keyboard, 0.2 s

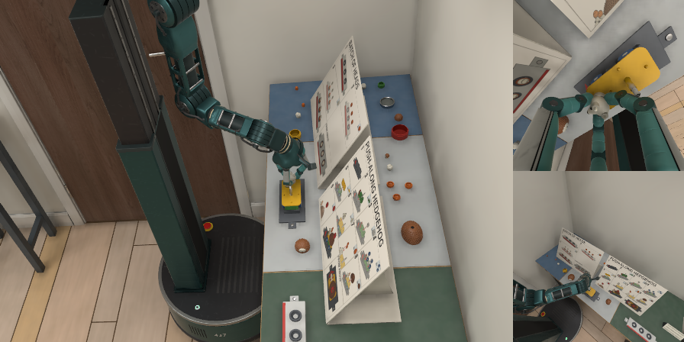R -62 1359 1210, -1 100 6, -96 1 -28, 21, tips 0 -18 151, 16 9 150, -17 10 151. Base. Camera 1417, -9 73 67, 99 12 0

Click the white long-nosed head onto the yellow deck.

> r1 x15 index 1 0 0
